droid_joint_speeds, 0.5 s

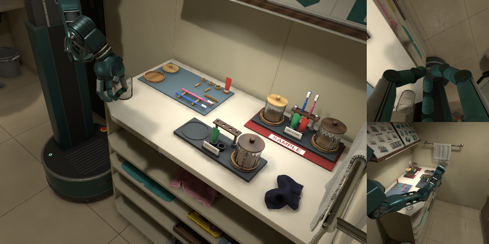R joints 22 63 74 37 -110 140, 621 -147 209, 0 0 -100, -77 -64 0, 11, tips 0 -12 151, 12 7 152, -13 7 151. Torso joints 616. Base. Camera 1379 -603 821, -52 57 -63, 69 72 8

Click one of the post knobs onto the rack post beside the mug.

[0.00, 0.00, -0.01, 0.00, 0.00, 0.00, 0.85, 0.000, 0.000, 0.000, 0.000, 0.000, 0.000, 0.000, 0.000, 0.000, 0.000, 0.000, 0.000, -0.597]
